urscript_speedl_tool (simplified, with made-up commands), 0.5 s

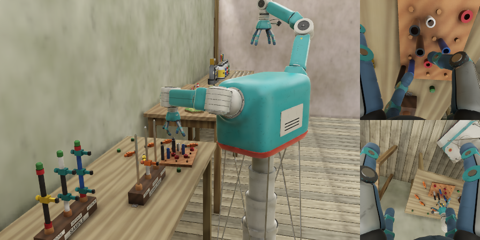R 478 113 1960, 0 100 0, -70 0 -71, 126, tips 0 -73 123, 72 0 123, 0 72 123, -72 0 123. L -49 585 1767, 0 100 0, 77 0 63, 33, tips 0 23 123, 92 0 112, 0 -24 123, -93 0 112. Base. Camera 728, -1 28 96, 100 2 0

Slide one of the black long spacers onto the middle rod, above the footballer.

right: speedl(in_tool([-0.002, 0.001, 0.000, 0.00, 0.00, 0.00]), a=5)
right: rq_move(0)
right: set_thumb([0.000, 0.000, 0.000])
right: set_index([0.000, 0.000, 0.000])
right: set_middle([0.000, 0.000, 0.000])
right: set_ring([0.000, 0.000, 0.000])
left: speedl(in_tool([0.002, 0.002, 0.091, 0.00, 0.00, 0.00]), a=5)
left: rq_move(204)
left: set_thumb([0.000, -0.009, -0.003])
left: set_index([0.000, 0.000, 0.000])
left: set_middle([0.000, 0.011, -0.002])
left: set_ring([0.000, 0.000, 0.000])
set_base([-0.001, 0.000, 0.000])
